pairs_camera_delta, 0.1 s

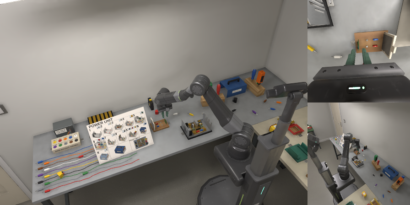R 89 104 1917, 8 74 67, -94 29 -21, 21. Base. Camera 1470, -8 -74 -67

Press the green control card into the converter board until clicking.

position x=+0 y=+2 z=+1 | base forward=+0 left=+0 turn_left=+0.0
